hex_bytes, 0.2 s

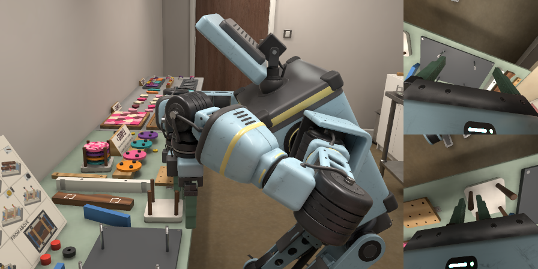R -65 526 1078, 0 100 0, -5 0 -100, 27. L -21 402 719, 0 100 0, 10 0 -100, 110. Base. Camera 604, 0 32 95, 100 -2 0

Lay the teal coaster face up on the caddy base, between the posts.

8017FB76D80080080064C7FF7E680080781F8000DF800800800
